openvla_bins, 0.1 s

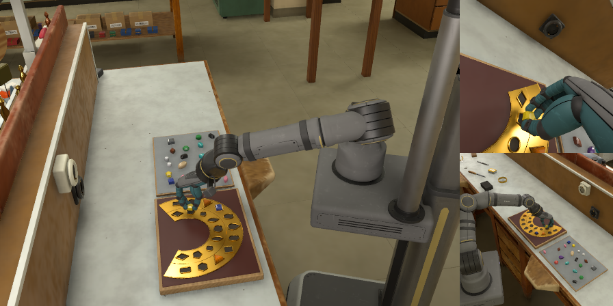R -100 132 1158, 3 82 57, -90 -23 37, 10, tips 13 27 104, 20 50 105, 5 50 105. Base. Camera 808, -3 -82 -57

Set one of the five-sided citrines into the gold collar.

127 129 130 128 128 128 0 128 128 128 128 128 128 128 128 128 128 128 128
